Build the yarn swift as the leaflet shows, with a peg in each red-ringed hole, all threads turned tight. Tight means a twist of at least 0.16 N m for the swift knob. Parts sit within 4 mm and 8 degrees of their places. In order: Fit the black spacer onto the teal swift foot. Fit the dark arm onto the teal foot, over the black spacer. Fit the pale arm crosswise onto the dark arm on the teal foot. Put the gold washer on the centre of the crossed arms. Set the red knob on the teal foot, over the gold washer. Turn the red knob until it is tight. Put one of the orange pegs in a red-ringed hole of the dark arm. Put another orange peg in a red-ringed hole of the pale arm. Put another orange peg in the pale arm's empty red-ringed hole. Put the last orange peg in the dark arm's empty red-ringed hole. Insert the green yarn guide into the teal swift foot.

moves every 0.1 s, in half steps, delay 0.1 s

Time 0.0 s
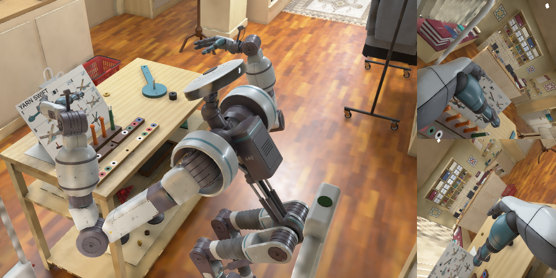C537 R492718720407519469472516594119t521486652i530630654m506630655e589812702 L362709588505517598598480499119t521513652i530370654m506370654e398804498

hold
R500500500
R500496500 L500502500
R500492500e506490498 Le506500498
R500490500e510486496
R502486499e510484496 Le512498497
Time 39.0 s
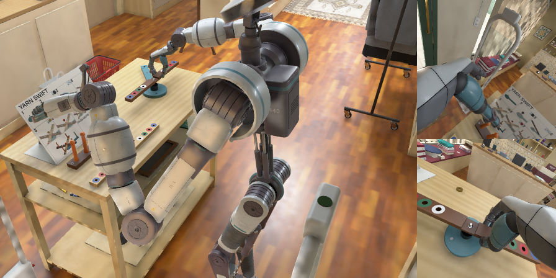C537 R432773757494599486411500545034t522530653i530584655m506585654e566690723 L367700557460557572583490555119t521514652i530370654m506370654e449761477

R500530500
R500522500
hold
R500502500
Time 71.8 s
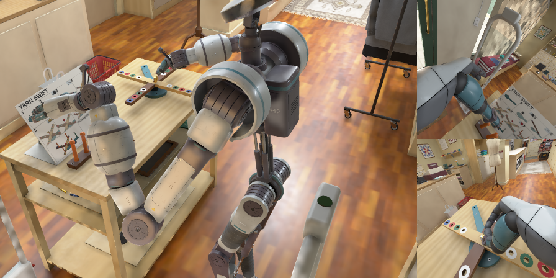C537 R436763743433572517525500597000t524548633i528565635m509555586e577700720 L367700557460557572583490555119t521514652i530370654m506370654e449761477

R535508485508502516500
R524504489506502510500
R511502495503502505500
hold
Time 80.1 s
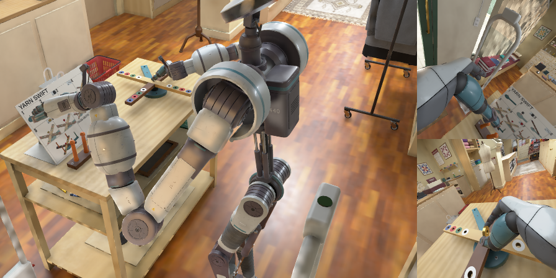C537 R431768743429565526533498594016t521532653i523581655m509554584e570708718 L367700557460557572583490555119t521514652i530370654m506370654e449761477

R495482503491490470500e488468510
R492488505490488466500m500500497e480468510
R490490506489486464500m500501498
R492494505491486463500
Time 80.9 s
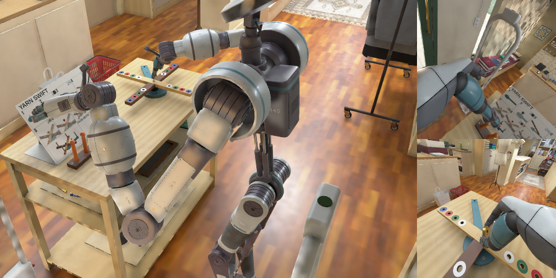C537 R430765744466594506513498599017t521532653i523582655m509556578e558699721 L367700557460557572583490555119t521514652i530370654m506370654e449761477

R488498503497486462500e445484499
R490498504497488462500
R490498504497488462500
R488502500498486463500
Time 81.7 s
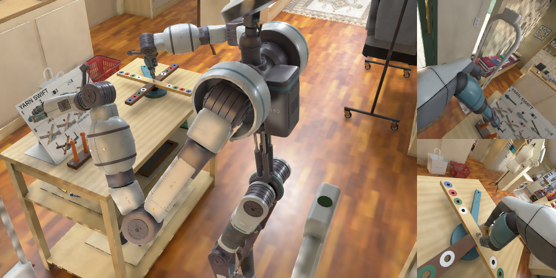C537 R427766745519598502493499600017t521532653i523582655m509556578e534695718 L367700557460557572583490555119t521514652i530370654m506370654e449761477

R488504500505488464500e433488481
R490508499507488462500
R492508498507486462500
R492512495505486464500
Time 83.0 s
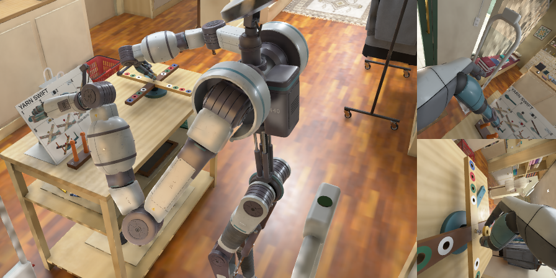C537 R426768745562576518474499596017t521532653i523582655m509556578e510694708 L367700557460557572583490555119t521514652i530370654m506370654e449761477

R499518498506500498500
R500518500506500498500
R500518500
R500520500
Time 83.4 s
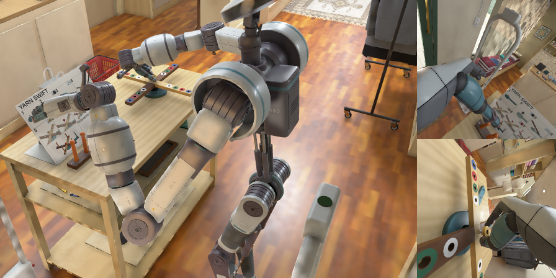C537 R426772745563575521474495596017t521532653i523582655m509556578e508696706 L367700557460557572583490555119t521514652i530370654m506370654e449761477

R500516500
R500514500e496500498
R500508500
R500506500
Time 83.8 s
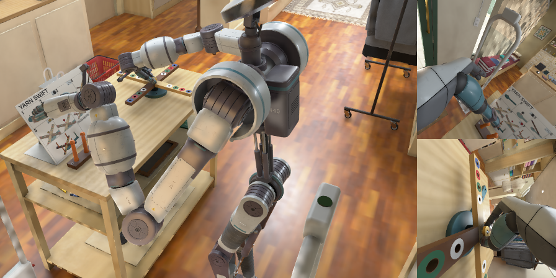C537 R426774745563575521474495596016t520532653i523582655m509556578e508697706 L367700557460557572583490555119t521514652i530370654m506370654e449761477

Rt505513498
hold
hold
hold
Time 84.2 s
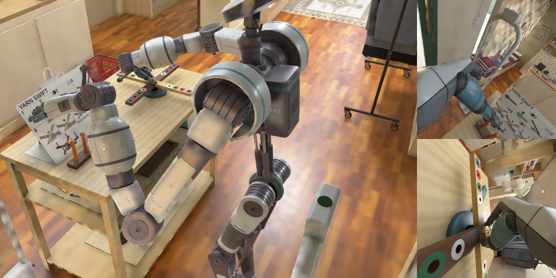C537 R426775745563575521474495596016t519532653i523582655m509556578e507697706 L367700557460557572583489555119t521514652i530370654m506370654e449761477

R498504501
hold
R500504500
R502504499t507513498
R503504498
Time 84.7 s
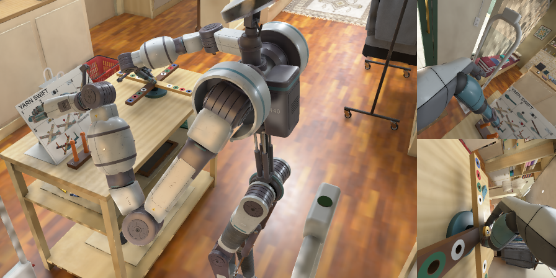C537 R426775745563575521474495596016t519532653i523582655m509556578e507697706 L367700557460557572583489555119t521514652i530370654m506370654e449761477

hold
R503504501
hold
R502504503
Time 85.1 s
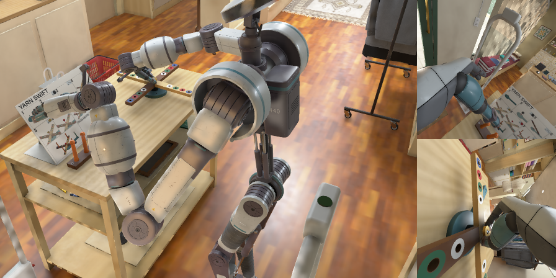C537 R426774745563575521474495596016t520533653i523582655m509556578e508697706 L367700557460557572583489555119t521514652i530370654m506370654e449761477

hold
R499504503
hold
R498506501
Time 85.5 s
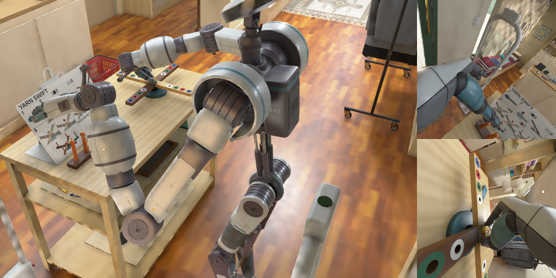C537 R426774745563575521474495596016t520532654i523582655m509556578e508697706 L367700557460557572583489555119t521514652i530370654m506370654e449761477

R500506500
hold
R502506499
Rt507513497
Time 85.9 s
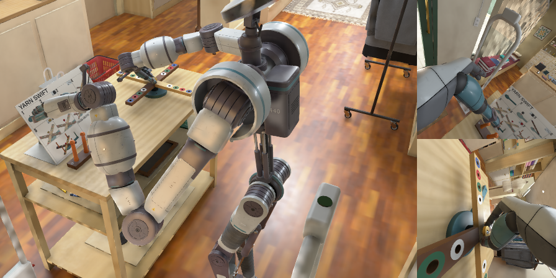C537 R426774745563575521474495596016t520532654i523582655m509556578e507697706 L367700557460557572583490555119t521514652i530370654m506370654e449761477

hold
hold
hold
R501504502t504506499i501493498
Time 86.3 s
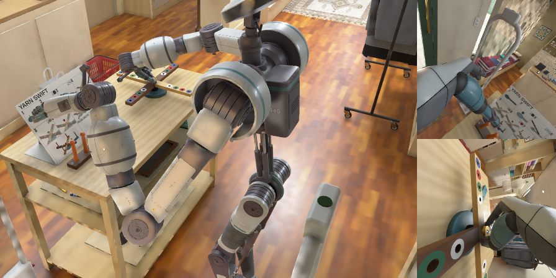C537 R426774745563575521474495596016t520532653i523582655m509556578e508697706 L367700557460557572583490555119t521514652i530370654m506370654e449761477

R501502502t500500501i500499500
Rt500499500i500501500
hold
R502500499t501499500i500501500
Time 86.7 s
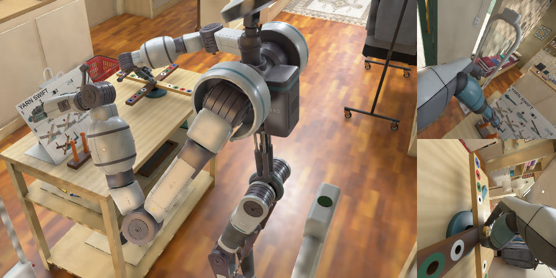C537 R426774745563575521474495596018t519531654i523584655m509556578e508697706 L367700557460557572583490555119t521514652i530370654m506370654e449761477

Rt501499500i500501500
Rt501495500i499505500m500500501
Rt502491499i499508499m500499506
Ri499506499m500499507
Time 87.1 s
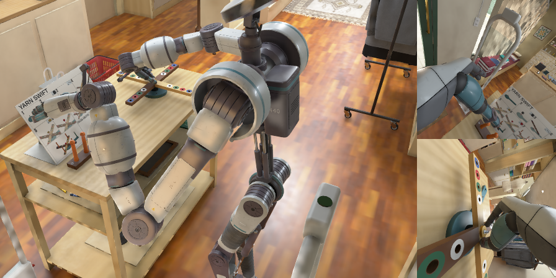C537 R426774745563575521474495596025t520526653i522589655m509556580e508697706 L367700557460557572583490555119t521514652i530370654m506370654e449761477

Rt501497500m500500507
Rt501501500m500500507
Rm500499506
R500498500t500499500i499503500m500499505
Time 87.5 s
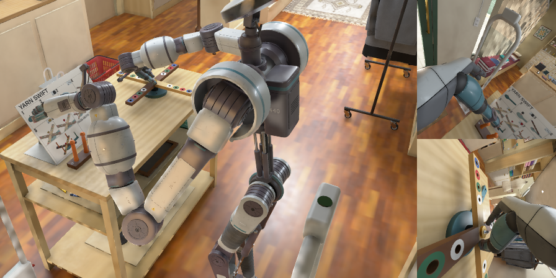C537 R426774745563575521474494596029t521524653i522591654m509555590e508697706 L367700557460557572583490555119t521514652i530370654m506370654e449761477

R500482500
R500462500i500502500
R502448503499500506500
R509442506495500510500
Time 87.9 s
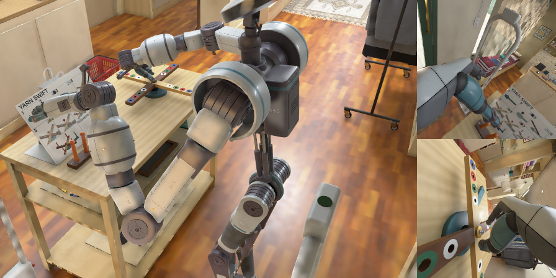C537 R426769745563575522474494596031t521522653i521594654m509554592e509695707 L367700557460557572583490555119t521514652i530370654m506370654e449761477

R519430519492500521500e563460540
R528418529489500531500e589454550
R540412536488500536500e609456552
R546412539486502537500e614464546
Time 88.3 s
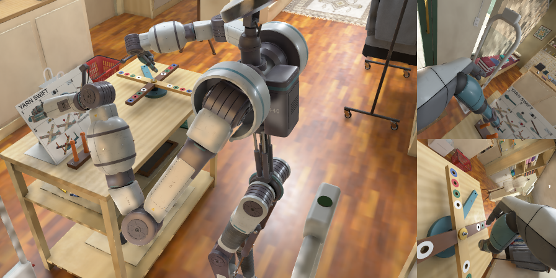C537 R430753750546587517474495596031t521522653i522594654m509554592e526686717 L367700557460557572583489555119t521514652i530370654m506370654e449761477

R547410541487502539500e617466539
R547412544487500539500e616468530
R548414543488500536500e617470523
R549412544486500537500e613472518
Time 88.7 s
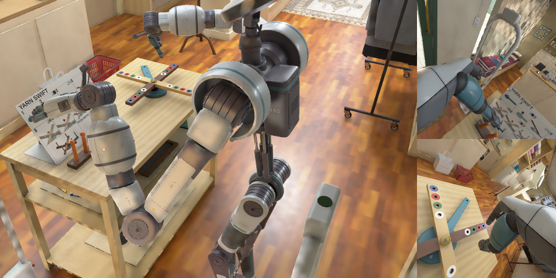C537 R439735758521597509475497597031t521522653i522594654m509554592e550679723 L367700557460557572583490555119t521514652i530370654m506370654e449761477

R549416544486502537500e609476511
R548416545489502538500e605478505
R544418543489502535500e594478499
R541432538489500531500e582482498
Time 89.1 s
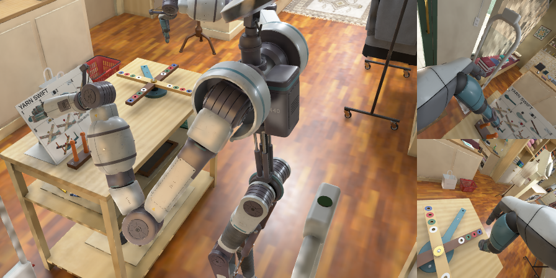C537 R446719766498600501477498597031t521522653i522594654m509554592e566675725 L367700557460556572583490555119t521514652i530370654m506370654e449761477

R528452529492500524500
R518464521496500517500
R506478510498500508500
hold
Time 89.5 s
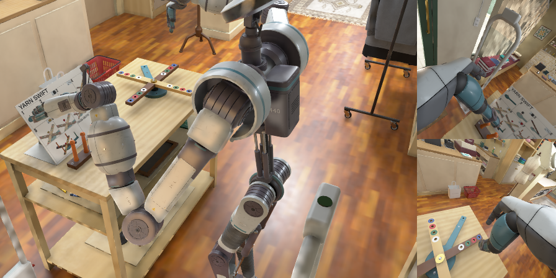C537 R451710771483599497477500597031t521522653i522594654m509554592e579673724 L367700557460557572583490555119t521514652i530370654m506370654e449761477

hold
hold
hold
Re497512499
Re494524499
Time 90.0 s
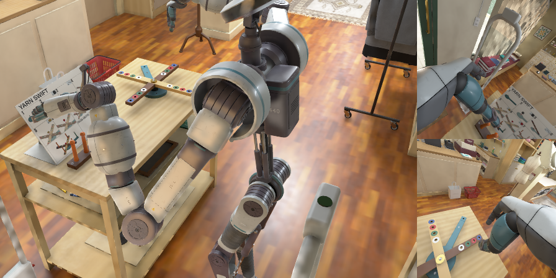C537 R451709771483598496477500597031t521522653i522594654m509554592e579672724 L367700557460557572583490555119t521514652i530370654m506370654e449761477

R500502500e494532499
Re494534499
Re492536498
Re491536496
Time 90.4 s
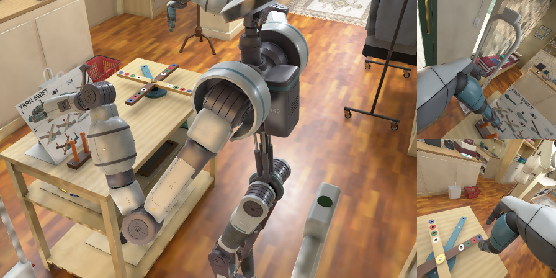C537 R451710771483598496477500597031t521522653i522594654m509554592e578680724 L367700557460557572583489555119t521514652i530370654m506370654e449761477

Re490536495
Re488538496
Re487540494
Re484544494
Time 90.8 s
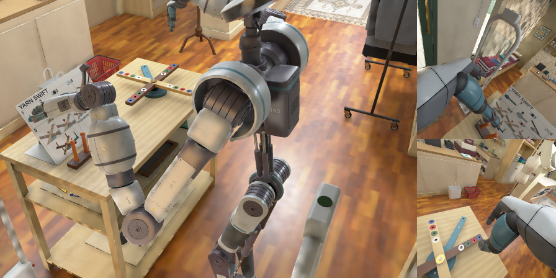C537 R451709771483598496477500597031t521522653i522594654m509554592e577685723 L367700557460557572583490555119t521514652i530370654m506370654e449761477

Re483544492
R500504500e480546491
Re477548491
Re475550490
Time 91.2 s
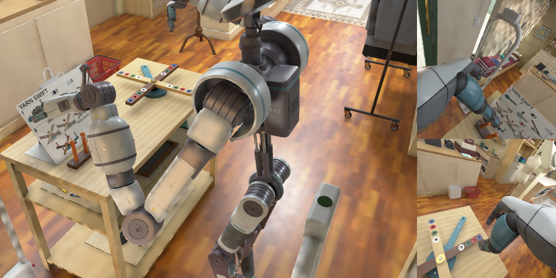C537 R451709771483598496477500597031t521522653i522594654m509554592e572697721 L367700557460557572583489555119t521514652i530370654m506370654e449761477

Re473552487
Re473546487
R500498500
hold
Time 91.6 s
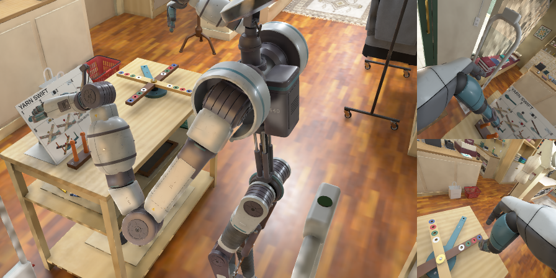C537 R451709771483598496477500597031t521522653i522594654m509554592e568704719 L367700557460557572583490555119t521514652i530370654m506370654e449761477

hold
hold
B500499501
B499497506
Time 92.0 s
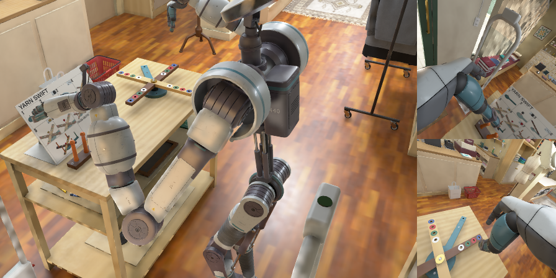C537 R451709771483598496477499597031t521522653i522594654m509554592e568705719 L367700557460557572583490555119t521514652i530370654m506370654e449761477

B497494513
B496491520
B495487526
B493483533
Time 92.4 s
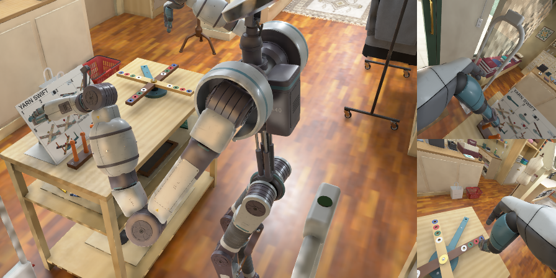C537 R446709769483599496474500596031t521522653i522594654m509554592e565705721 L368700553458557571581489557119t521514652i530370654m506370654e453761476

B492480540
B491477546
B490474551
B489472557
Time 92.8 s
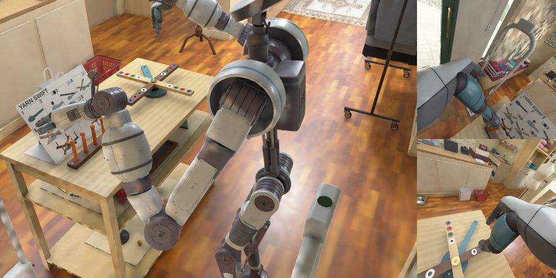C537 R428709762484599494462500592031t521522653i522594654m509554592e549705730 L378700537449557565574489567119t521514652i530370654m506370654e475761471

B489469562
B488467567
B487464571
B486463575
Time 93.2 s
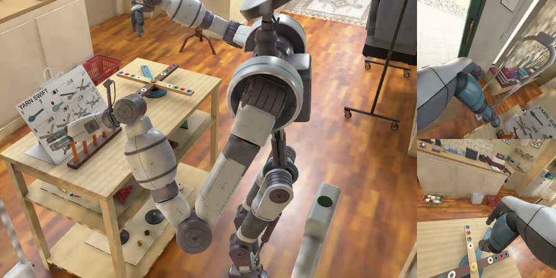C537 R406709750485599491448499585031t521522653i522594654m509554592e533705736 L392700520440557556562489577119t521514652i530370654m506370654e494761470

B486461578
B486459581
B486458583
B485457585
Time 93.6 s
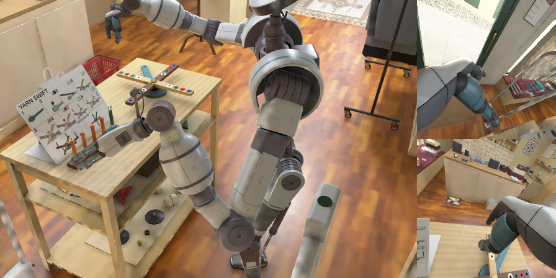C537 R377709723488599488428500570031t521522653i522594654m509554592e499705742 L419700497428557540541489590119t521514652i530370654m506370654e536761475

B485457586
B485457586
B485457586
B485457585
